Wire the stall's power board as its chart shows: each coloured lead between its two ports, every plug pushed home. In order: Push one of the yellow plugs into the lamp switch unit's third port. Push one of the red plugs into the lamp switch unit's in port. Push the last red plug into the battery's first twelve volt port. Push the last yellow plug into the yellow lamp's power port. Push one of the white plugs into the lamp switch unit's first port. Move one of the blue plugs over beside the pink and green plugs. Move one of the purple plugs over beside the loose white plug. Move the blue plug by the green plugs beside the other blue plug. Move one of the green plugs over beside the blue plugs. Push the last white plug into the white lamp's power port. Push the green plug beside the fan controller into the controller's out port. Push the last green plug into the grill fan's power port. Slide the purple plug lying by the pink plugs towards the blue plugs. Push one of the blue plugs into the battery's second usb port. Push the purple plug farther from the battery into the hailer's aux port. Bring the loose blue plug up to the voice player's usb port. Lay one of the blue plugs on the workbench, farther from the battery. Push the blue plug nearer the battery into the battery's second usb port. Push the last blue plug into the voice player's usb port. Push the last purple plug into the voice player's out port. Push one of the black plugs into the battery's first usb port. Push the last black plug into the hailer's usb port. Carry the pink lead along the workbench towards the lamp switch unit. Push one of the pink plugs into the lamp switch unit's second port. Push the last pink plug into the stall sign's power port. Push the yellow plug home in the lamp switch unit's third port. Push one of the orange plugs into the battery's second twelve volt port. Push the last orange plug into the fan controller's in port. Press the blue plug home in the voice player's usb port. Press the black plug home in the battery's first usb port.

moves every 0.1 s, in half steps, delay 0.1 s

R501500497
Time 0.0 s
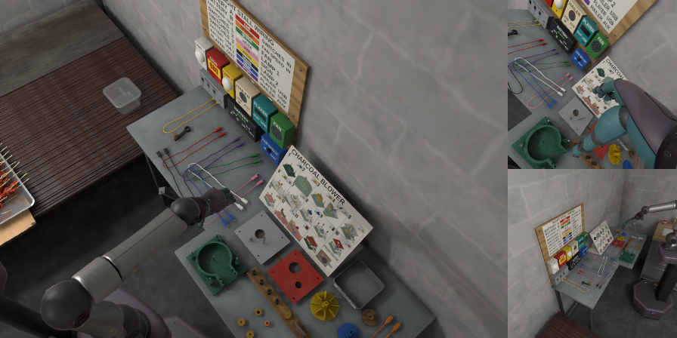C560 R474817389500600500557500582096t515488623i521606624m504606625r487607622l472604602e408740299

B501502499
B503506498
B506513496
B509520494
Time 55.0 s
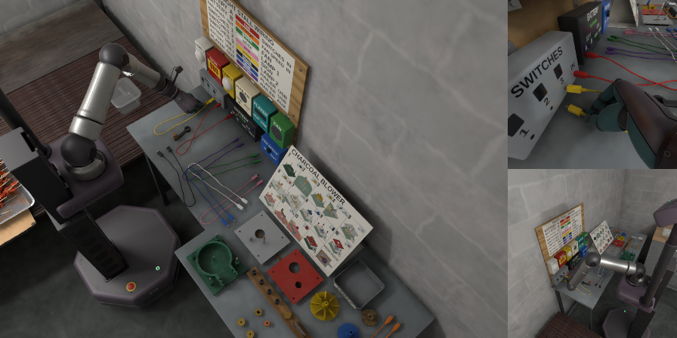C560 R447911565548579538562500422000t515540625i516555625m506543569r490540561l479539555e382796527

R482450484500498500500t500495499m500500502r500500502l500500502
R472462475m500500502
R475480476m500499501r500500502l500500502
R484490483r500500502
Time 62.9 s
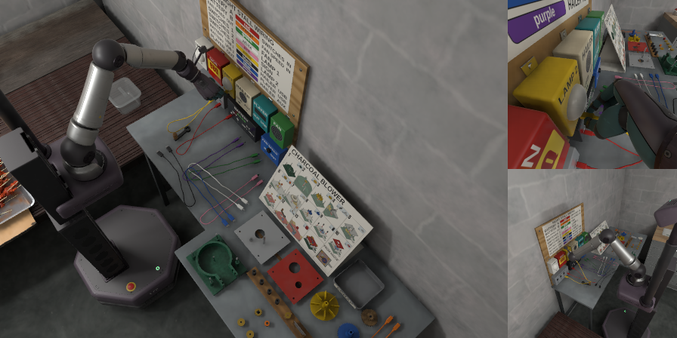C560 R475862543549581532554500416000t514536624i517556626m507545563r490543556l478542551e391764498

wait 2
R504500505t506527488i506470484
R504500509502502499500t507529486i507467482
R505500511t507530486
R505502513502502499500
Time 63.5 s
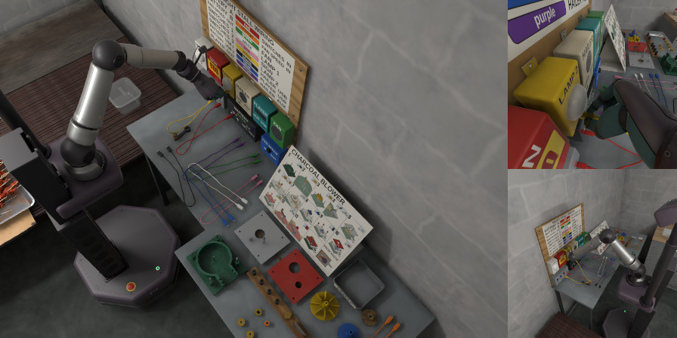C560 R475862543549581531554500416000t514536623i516556626m507545563r490543556l478542551e391764498

R508502514502502499500
R511502515
R511502515502502499500
R511502517
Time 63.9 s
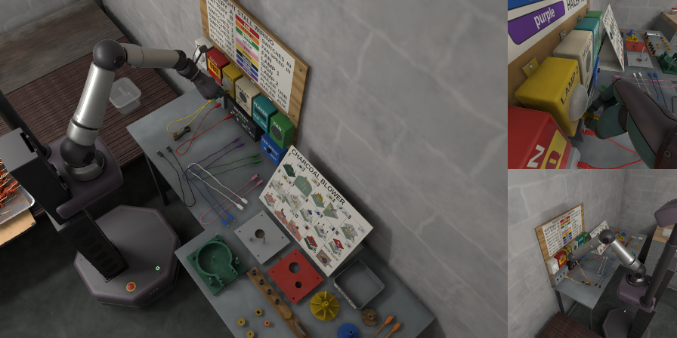C560 R475862544550581530552500415000t514536623i516556626m507545563r490543556l478542551e391765499

Rt506530486i507466481
hold
R510502513
hold
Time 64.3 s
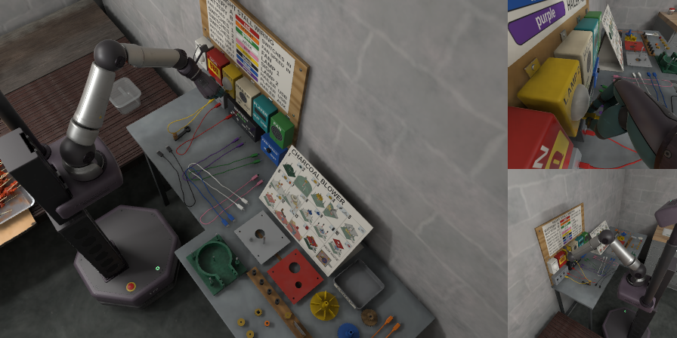C560 R476862544551581530551500414000t511537623i516557626m507545563r490543556l478542551e392765500

hold
hold
hold
hold
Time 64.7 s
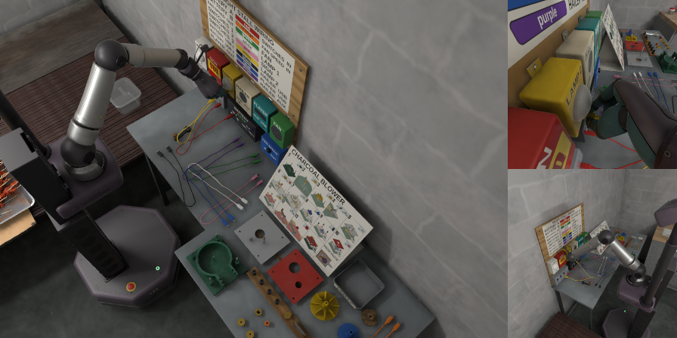C560 R477862544551581530551500414000t511537623i516557626m507545563r490543556l478542551e392766500

hold
hold
hold
hold
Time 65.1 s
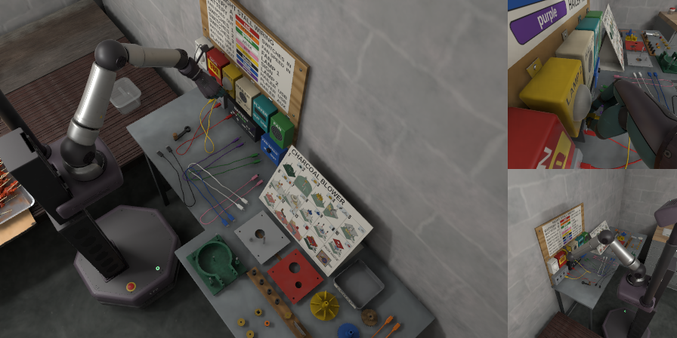C560 R477862544551581530551500414000t511537623i516557626m507545563r490543556l478542551e392766500

hold
hold
Rt507528487i506467482
R502500504t504514495i503483493
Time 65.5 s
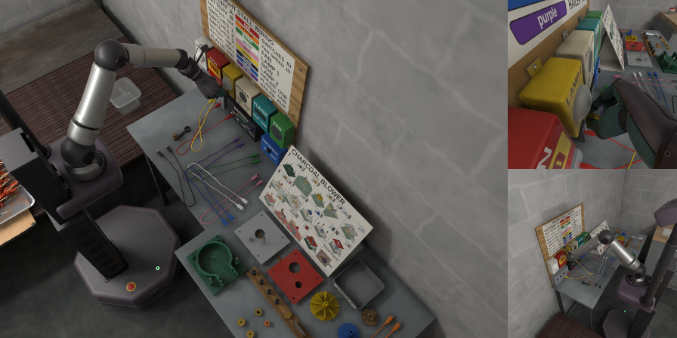C560 R477862544551581530551500414000t511537623i516557626m507545563r490543556l478542551e392766500

R501498497t500499500i499500500
R501498493503490497500t500497500i499502500e488490496
R498496490504482494500t500495500i500503499
R486484482504482494500t502493501i499507499m500499503r500499502l500499502
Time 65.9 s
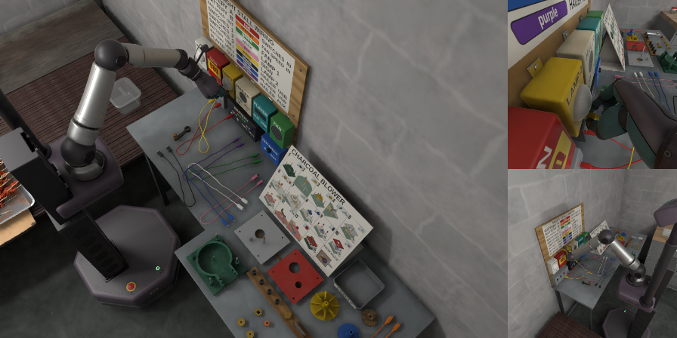C560 R477862545551581531552500415002t511535623i515559627m507545563r490543556l478542551e392765499

R471468471t503494501m500500504r500499504l500499503
R456460451502500499500t503498501i500503500m500498505r500497505l501497504
R446466432500508500500m500499506r500499506l501499505
R446500412501520502500m500501504r500500504
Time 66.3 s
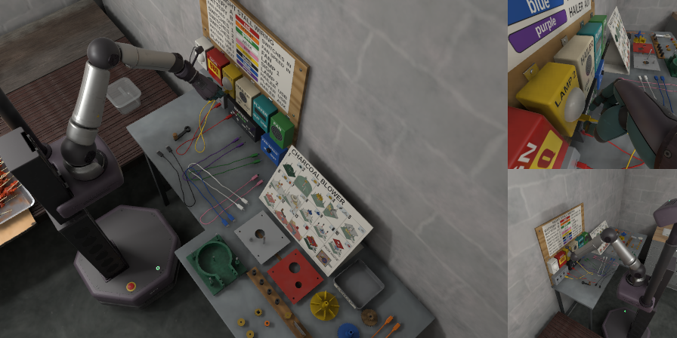C560 R474859541550579536558500419011t513529624i515566626m507544567r490541560l478540554e387760495

R453534398500532500500t501500500i500499500m500501504r500501503l500500503
R463562390500538500500r500500502
R467574388500542500500r500500502l500500502
R468576386500542500500m499500502
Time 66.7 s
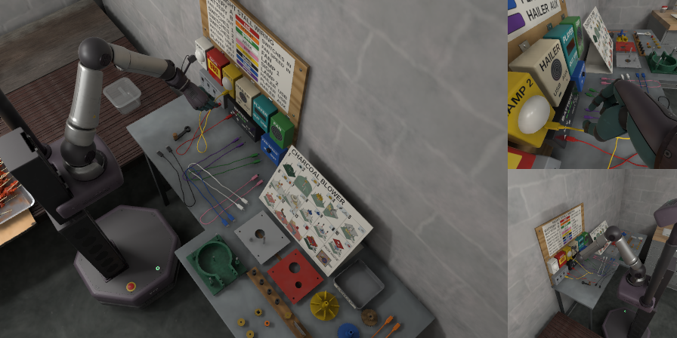C560 R466861527554579529547500412010t515530624i515565626m507544572r490541565l478539558e384756492

R468578386500544500500r500500501e515528531
R468578386500544500500
R468578386500544500500
R468578386501542502500
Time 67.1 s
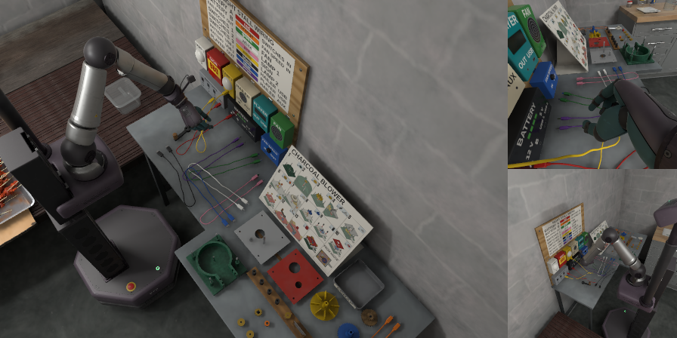C560 R461874509560579516525501403010t515529624i515565626m506544574r490541566l478539560e386760497

R471576384499544503500
R486572382499544503500
R504564384498546501500
R535548386500546500500
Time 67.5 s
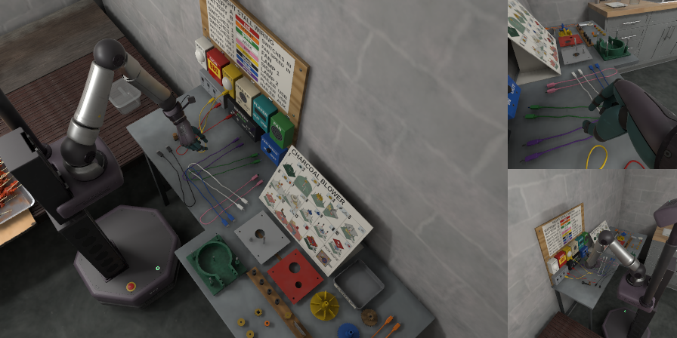C560 R457886491561579502502501400010t515529624i515565626m506544574r490541566l478539560e392767501

R563532391500546500500
R587518397500546500500e584540467
R599510400500544500500e584542458
R605508404500544500500e585546454
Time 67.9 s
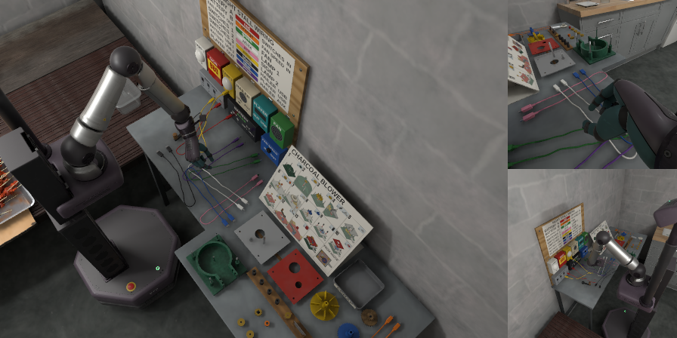C560 R465892473560579486477500403010t515529624i515565626m506544574r490541566l478539560e403773499

R603510405500544500500e587552449
R598526412500544500500e588568451
R584544422500542500500e586582456
R561556442500536500500e573586467
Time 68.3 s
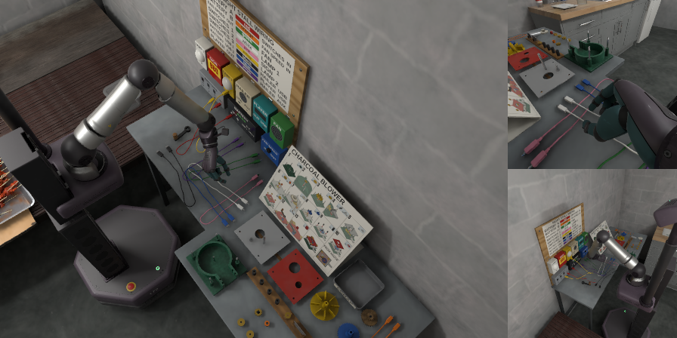C560 R481894458555579472454500411010t515529624i515565626m506544574r490541566l478539560e417781491

R538556462500528500500e554574478
R518540482e530550490
R507522491502508499500
hold
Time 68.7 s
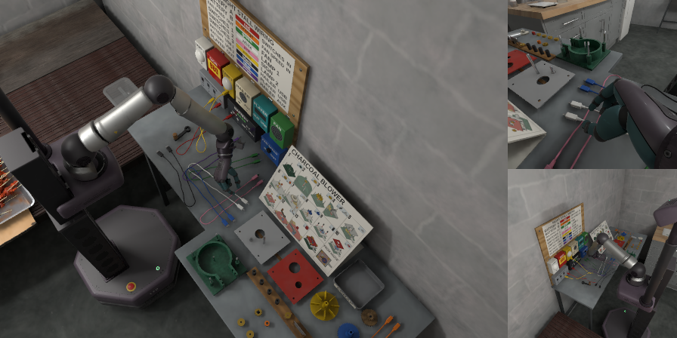C560 R489903450549579463440500420010t515529624i515565626m506544574r490541566l478539560e427793487

hold
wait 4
R496498502
hold
hold
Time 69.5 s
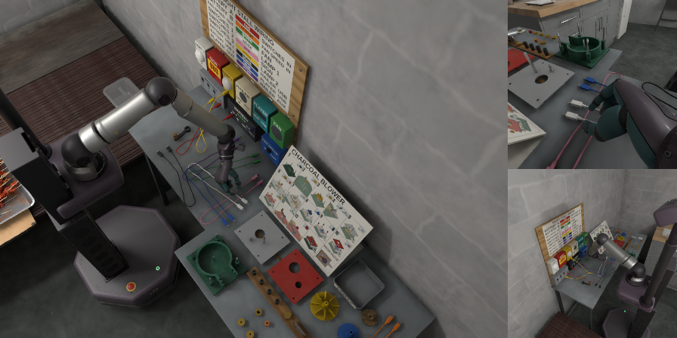C560 R489904450548579463439500421010t515529624i515565626m506544574r490541566l478539560e427794487

hold
hold
R512508486
R527518476
R540526466
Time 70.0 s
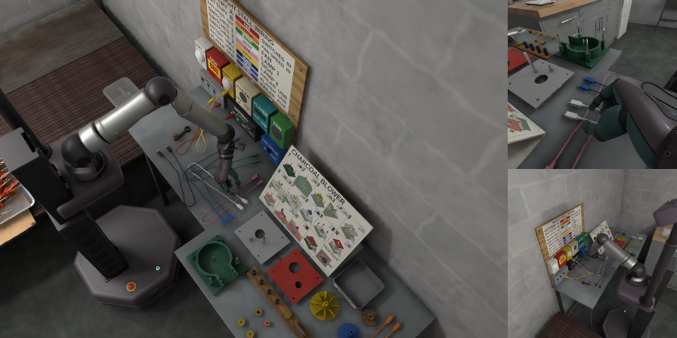C560 R489904450548579463439500421010t515529624i515565626m506544574r490541566l478539560e427794487

R542532465500502500500
R533534471
R523532477
R512522488
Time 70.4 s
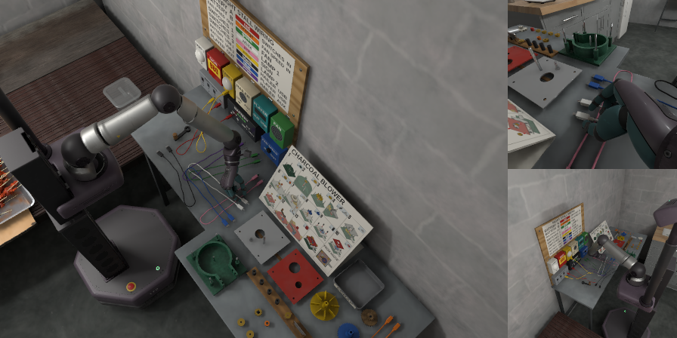C560 R495909445548579462438500422010t515529624i515565626m506544574r490541566l478539560e432801483

hold
hold
R499504498
Ri499499500
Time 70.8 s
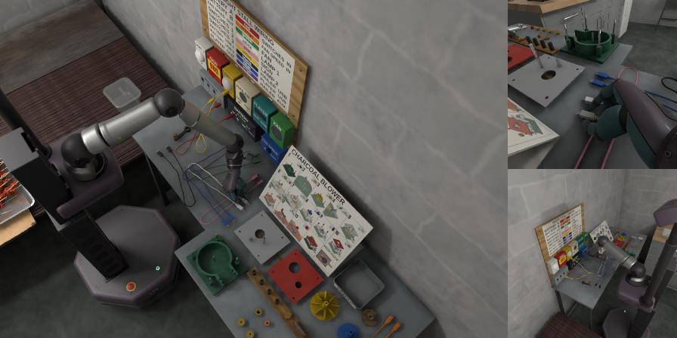C560 R497911444548579462438500422009t515530624i516565626m506544574r490541566l478539560e433804482

hold
hold
Rt500503501i501494500
hold
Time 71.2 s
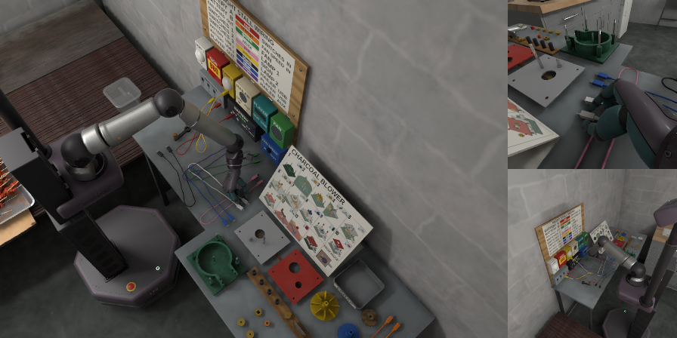C560 R497911444548579462438500422009t515530624i515564626m506544574r490541566l478539560e433804482

Rt500505500i501493500
Rt499506500i500493500
Rt498506500i500493500
Rt499505498i501494498
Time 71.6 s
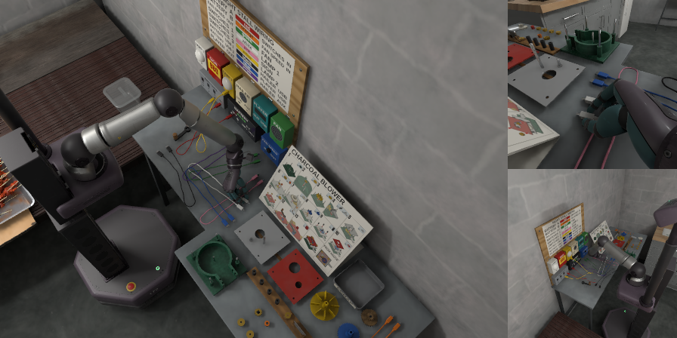C560 R497911444548579462438500422003t516533625i516558626m506544574r490541566l478539560e433804482

Rt500515494i503485493m501500498r500500498l501500498
Rt501524490i504477489m501500497r500500497
Rt502527489i505475488m500500497r500500497l501500497
Rm500500497r500500497
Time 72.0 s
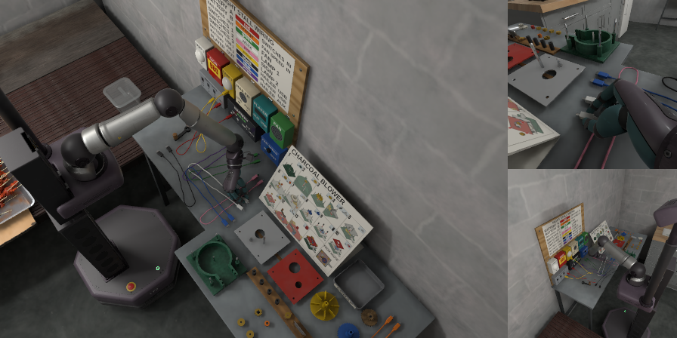C560 R497911444548579462438500422001t517534624i517555626m506544572r490541564l479539558e433804482

Ri504476488m500500497r500500497l500500498
Rm500500497r500500497l500500498
hold
Rm500500497r500501497l500501498
R497490497
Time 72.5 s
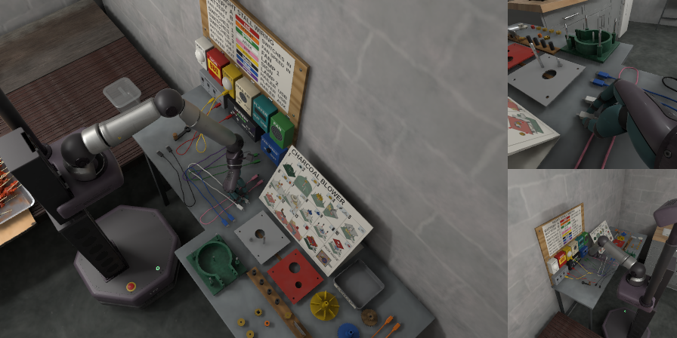C560 R497911444548579462438501422000t517534624i516555625m506544568r490541560l479540555e433804482

R493466494498498501500t501526489m500500497r500501497l500501498
R484434502500492500500e474440511
R470404517500484500500t501519493i503482493m500500497r499501498l500501498
R448402541500474500500t501512496i502489496m500501498
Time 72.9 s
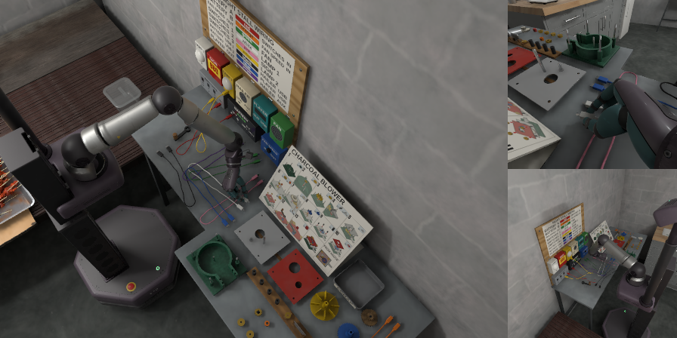C560 R496906444549579463440500420000t516535624i516555625m506544564r490542557l478541552e432800482

R425420564500470500500r500501499
R406450580500466500500
R393474592500466500500t501513496i503486495
R388486594500468500500t501512496i502487495e417448561
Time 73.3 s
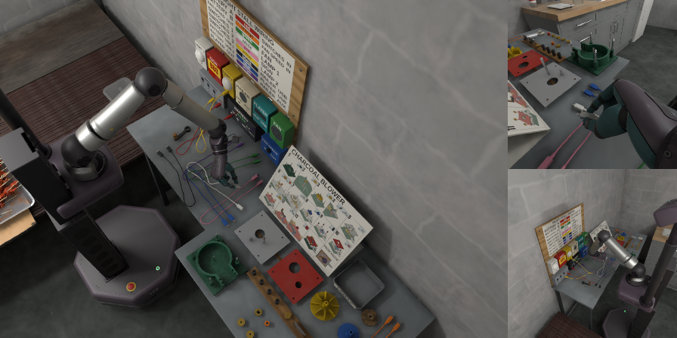C560 R485894454554579472453500411001t516535624i516557626m506545563r490543556l478542551e421784488

R387492597500468500500t501513496i502486495
R387494597500468500500t501516495i502483494
R388496596500468500500t502518493i503481492
R389496598500468500500t502521492i503479490
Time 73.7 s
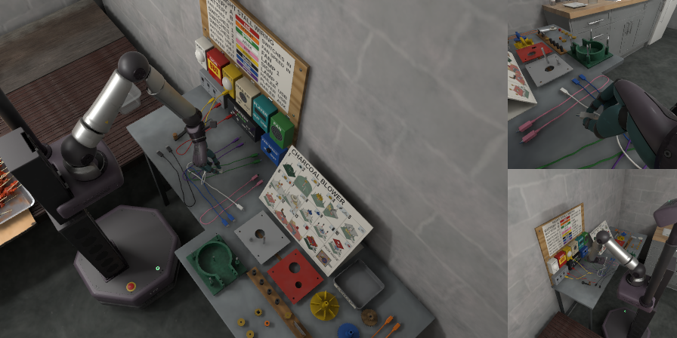C560 R468892470559579482470500405001t516535624i517556626m506545563r490543556l478542551e408776497

R392496599500468500500t503523491i504477489
R395496602500468500500t503521493i502479491e422482541
R401498606500468500500t503519493i502482492e424486540
R403500610501468502500t503516495i502484494e427490537
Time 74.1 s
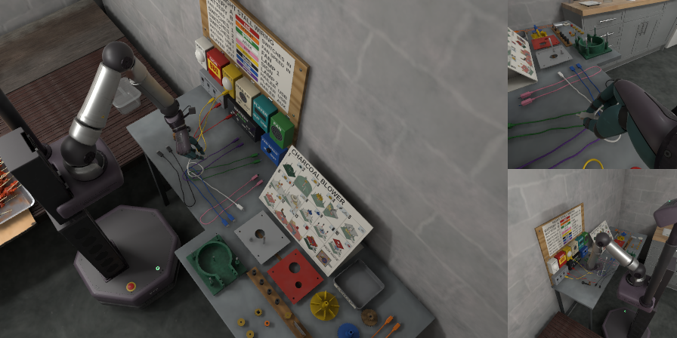C560 R451892486561579492487500401000t515535624i517556626m506545563r490543556l478542551e395771503

R405500611501468502500t503511496i500487495
R406500613500466500500
R408498612500466500500i502488495
R417500617500466500500i502488496
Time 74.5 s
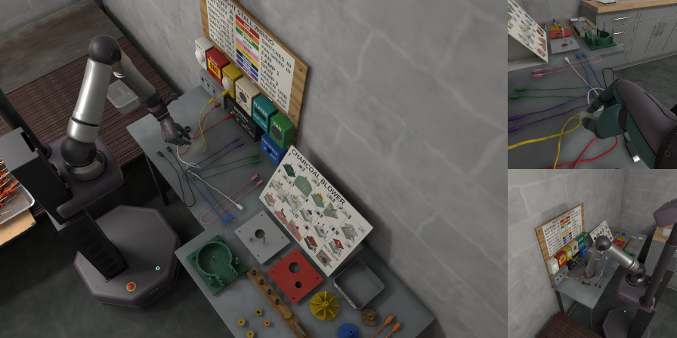C560 R437892505561579503505500400001t517534624i516556626m506545563r490543556l478542551e384770509

R432500623500466500500
R459502632500466500500
R488502637500466500500
R508502640501466502500e486530530
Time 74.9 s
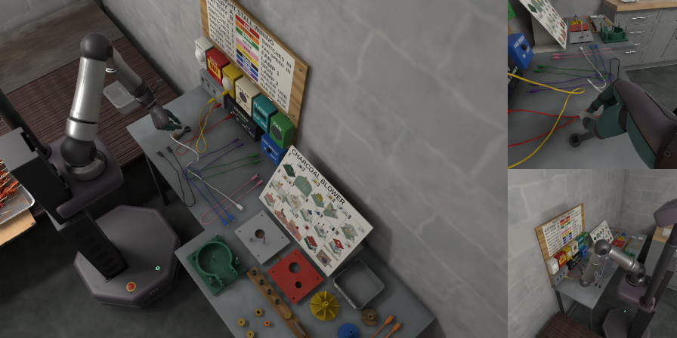C560 R427892525560579514523500403001t517535624i516556626m506545563r490543556l478542551e376771513

R523502640500466500500
R528502640502466499500t501512497
R532502640502466499500t501513496i503486495
R532502640502466499500t501516495i503484493
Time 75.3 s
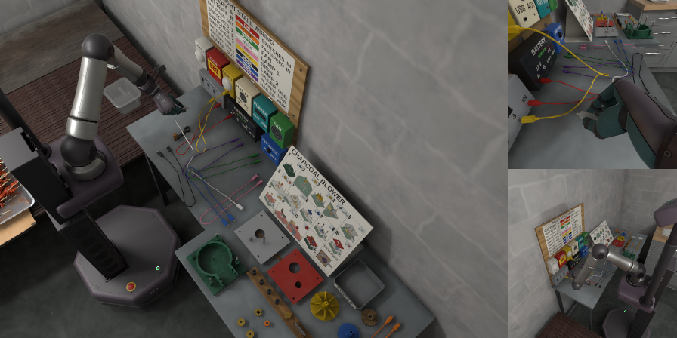C560 R430893548556579524540500409001t517535624i516556626m506545563r490543556l478542551e375777518

R535502641502466499500t502518494i503481492
R535512635502468499500t502521493i503479491
R538526623502472499500t503523491i504477490
R539538599500480500500t503525490i505474488
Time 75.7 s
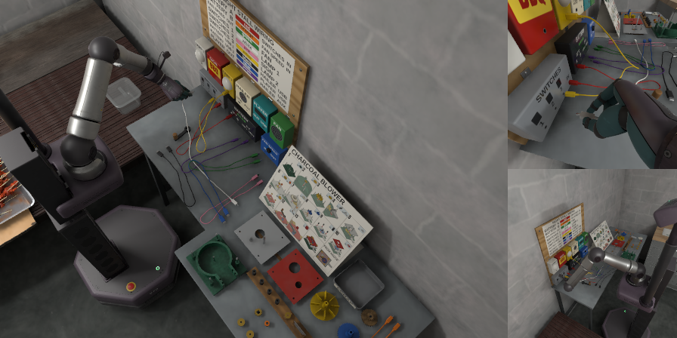C560 R435894570551579534556500417000t516535624i516556626m506545563r490543556l478542551e377784522

R539542568
R533534538
R520522518
Rt502518493i503481492
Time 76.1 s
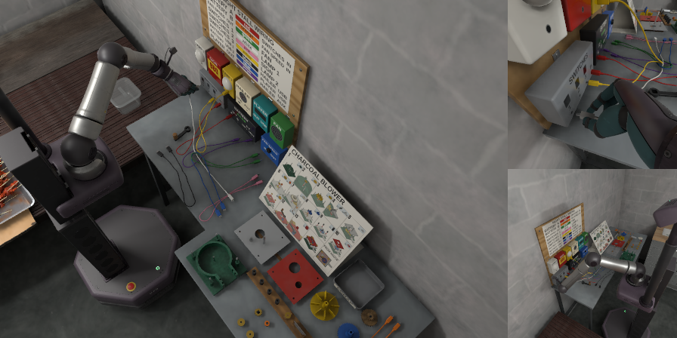C560 R441900582548579537561499421000t516535624i516556626m506545563r490543556l478542551e381795527

R503502501t501511496i502488495
hold
hold
hold
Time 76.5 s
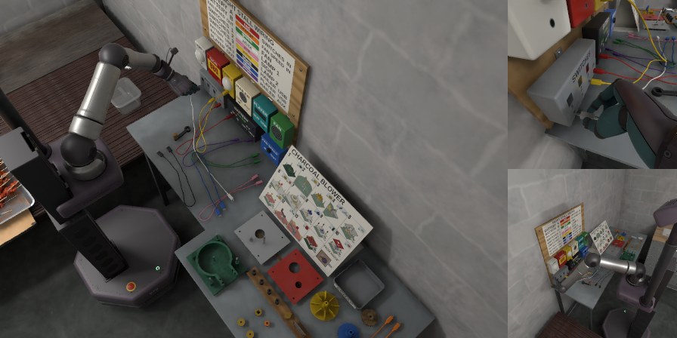C560 R441901583548579537561500421001t516535624i516556626m506545563r490543556l478542551e381797527

hold
hold
hold
R500498496
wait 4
R504498500504504498500
R507498501505506496500
R510498504505506496500
